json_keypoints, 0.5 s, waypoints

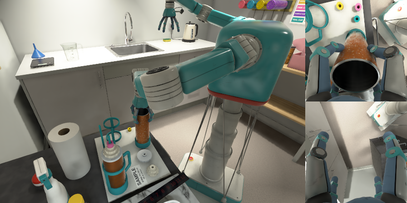R 509 -200 503, 0 0 -100, 0 100 0, 126, tips 0 -73 123, 72 0 123, 0 72 123, -72 0 123. L 363 370 182, 1 0 -100, 0 -100 0, 66, tips 0 37 122, 39 0 122, 0 -42 122, -40 0 122. Base. Camera 3 889 662, 43 -74 -53, -87 -50 0
{"right": {"points": [508.7, -200.1, 622.8, 508.6, -272.8, 502.6, 508.8, -126.7, 503.0], "thumb": [0.0, -72.6, 123.2], "index": [72.4, 0.0, 123.3], "middle": [0.0, 72.4, 123.3], "ring": [-72.4, 0.0, 123.3]}, "left": {"points": [362.0, 369.2, 302.2, 363.1, 326.8, 182.0, 363.0, 412.3, 182.3], "thumb": [0.0, 37.4, 122.4], "index": [39.0, 0.0, 122.4], "middle": [0.0, -41.5, 122.5], "ring": [-40.0, 0.0, 122.3]}, "base": [0.0, 0.0, 0.000]}

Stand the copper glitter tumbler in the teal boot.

{"right": {"points": [511.4, -198.4, 622.2, 511.0, -271.3, 502.1, 511.1, -125.2, 502.3]}, "left": {"points": [362.6, 370.2, 278.0, 362.8, 335.0, 158.0, 362.8, 405.6, 158.1], "thumb": [0.0, 7.4, 110.4], "index": [-3.9, -2.0, 101.7], "middle": [0.0, 3.6, 101.1], "ring": [3.0, -2.0, 101.6]}}
